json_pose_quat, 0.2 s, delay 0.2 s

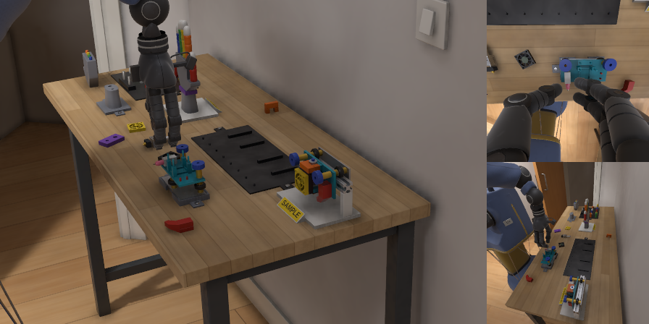R 578 -135 114, 0 -4 -100, 14 -99 4, 20, tips 0 -22 177, 15 20 178, -15 21 178. Base. Camera 449 -1667 759, 17 89 -42, 98 -21 -5
{"arm": {"position": [0.578, -0.135, 0.114], "rotation": [0.021, 0.997, 0.069, -0.002], "gripper": 0.020, "thumb": [0.000, -0.022, 0.177], "index": [0.015, 0.020, 0.178], "middle": [-0.015, 0.021, 0.178]}, "base": [0.000, 0.000, 0.000]}

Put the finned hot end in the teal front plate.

{"arm": {"position": [0.579, -0.121, 0.111], "rotation": [0.021, 0.999, 0.032, 0.000], "gripper": 0.039, "thumb": [0.000, -0.034, 0.177], "index": [0.015, 0.032, 0.178], "middle": [-0.015, 0.032, 0.178]}}
